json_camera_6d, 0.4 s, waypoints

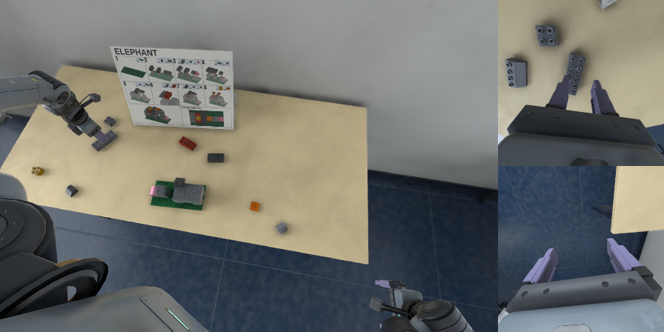R 366 373 632, 0 36 93, 7 -93 36, 94. L -570 -116 903, 1 36 93, 77 60 -24, 41. Base. Camera 862, 0 -36 -93
{"right": {"position": [0.366, 0.373, 0.632], "rotation": [-0.997, -0.068, 0.024, 0.073, -0.931, 0.358], "gripper": 0.094}, "left": {"position": [-0.570, -0.116, 0.903], "rotation": [0.643, -0.715, 0.275, 0.766, 0.597, -0.240], "gripper": 0.041}, "base": [0.000, 0.000, 0.000]}

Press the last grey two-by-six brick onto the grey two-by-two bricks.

{"right": {"position": [0.366, 0.373, 0.632], "rotation": [-0.997, -0.068, 0.024, 0.072, -0.931, 0.358], "gripper": 0.094}, "left": {"position": [-0.584, -0.118, 0.922], "rotation": [0.663, -0.697, 0.274, 0.749, 0.618, -0.241], "gripper": 0.041}, "base": [0.000, 0.000, 0.000]}
